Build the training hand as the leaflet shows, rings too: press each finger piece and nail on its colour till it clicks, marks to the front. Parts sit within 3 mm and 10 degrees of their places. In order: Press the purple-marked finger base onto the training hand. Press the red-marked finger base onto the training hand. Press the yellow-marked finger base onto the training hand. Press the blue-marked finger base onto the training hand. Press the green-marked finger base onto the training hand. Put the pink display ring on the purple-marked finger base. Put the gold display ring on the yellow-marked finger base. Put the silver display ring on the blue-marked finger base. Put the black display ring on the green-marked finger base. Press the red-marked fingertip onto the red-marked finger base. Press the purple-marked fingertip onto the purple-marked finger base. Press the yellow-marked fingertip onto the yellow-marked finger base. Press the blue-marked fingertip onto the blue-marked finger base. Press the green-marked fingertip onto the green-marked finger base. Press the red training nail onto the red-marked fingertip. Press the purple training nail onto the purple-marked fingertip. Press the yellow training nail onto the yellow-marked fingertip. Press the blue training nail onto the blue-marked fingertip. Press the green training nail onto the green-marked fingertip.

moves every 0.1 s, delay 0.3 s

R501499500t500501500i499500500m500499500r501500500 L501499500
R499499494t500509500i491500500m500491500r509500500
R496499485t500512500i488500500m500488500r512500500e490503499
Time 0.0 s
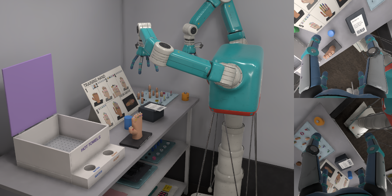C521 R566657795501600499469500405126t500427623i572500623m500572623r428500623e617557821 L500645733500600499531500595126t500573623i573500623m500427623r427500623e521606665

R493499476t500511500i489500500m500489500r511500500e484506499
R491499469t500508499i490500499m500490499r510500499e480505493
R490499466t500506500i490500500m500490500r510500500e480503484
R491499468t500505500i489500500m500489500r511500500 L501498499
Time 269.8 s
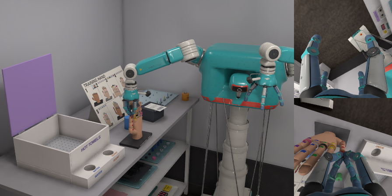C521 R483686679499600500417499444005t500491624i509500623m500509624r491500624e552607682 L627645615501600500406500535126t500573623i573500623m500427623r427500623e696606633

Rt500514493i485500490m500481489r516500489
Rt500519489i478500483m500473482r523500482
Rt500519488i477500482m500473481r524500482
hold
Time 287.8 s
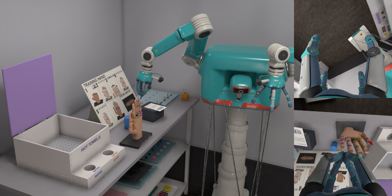C521 R497669703483598507408487463002t500493623i506500624m500508623r493500623e567578687 L634645610501600501404500528126t500573623i573500623m500427623r427500623e702607633

Ri489498494m499490494r510498494
Ri489498494m499490494r510498494
R500499501500499500500i489498494m499490494r510498495
R500500501500497499500i490498494m499490494r510498495e499502499
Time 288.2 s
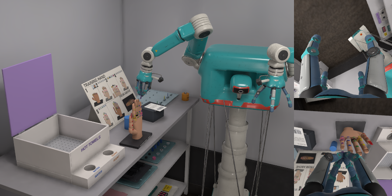C521 R497669703483598507408487463002t500493623i507500624m500508623r493500623e567578687 L634645610501600501404500528126t500573623i573500623m500427623r427500623e702607633

R501500501500494499500i490498494m499490494r510498495e499503498
R501500501500493499500i490498494m499490494r510498494
R501501501500494499500i490498494m499490494r510498494e497501499
R500501502500494499500i490498495m499490495r510498495 L500499501
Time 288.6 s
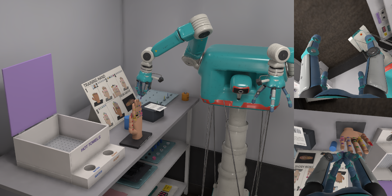C521 R497669703483598507409487460002t500493623i506500624m500508623r493500623e567578687 L634645610501600501404500528126t500573623i573500623m500427623r427500623e702607633

R500501502500493499500i490498495m499490495r510498495
R501501501500493499500i490498495m499490495r510498495
R501500501500494499500i489498494m499490494r510498494
R501500501500494499500i489498494m499490494r510498494
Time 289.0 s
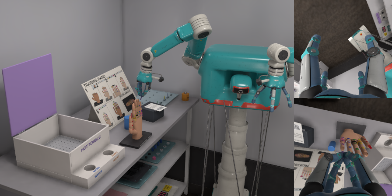C521 R497670703484599505413489451002t500493623i507500624m500508623r493500623e566579687 L634645610501600501404500528126t500573623i573500623m500427623r427500623e702607633

R501501501500495499500i489498494m499490494r510498494
R501502501i489498494m499490494r510498494
R500503501i490498494m499490494r510498494
R500503501i490497494m499490495r510497495
